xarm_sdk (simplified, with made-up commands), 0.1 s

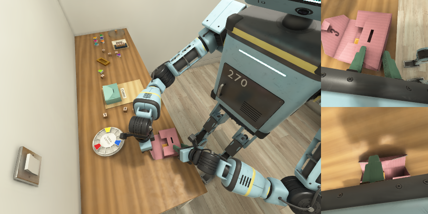R 509 -120 866, -5 0 -100, -29 -96 1, 0. L 370 -37 851, 3 -74 -67, -92 24 -30, 37. Base. Camera 621 172 1573, -34 -51 -79, -84 55 0
right.set_servo_cartesian([509.4, -119.6, 866.4, 179.4, 3.0, -17.1])
right.set_gripper_position(0)
left.set_servo_cartesian([370.3, -37.1, 851.2, -156.0, -42.6, -121.5])
left.set_gripper_position(283)
base.move(0.0, 0.0, 0.0)

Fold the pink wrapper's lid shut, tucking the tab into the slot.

right.set_servo_cartesian([512.1, -114.7, 841.0, 179.8, 6.3, -16.8])
left.set_servo_cartesian([373.2, -36.1, 849.3, -156.1, -42.6, -121.2])
left.set_gripper_position(276)
base.move(0.3, 0.2, 0.1)
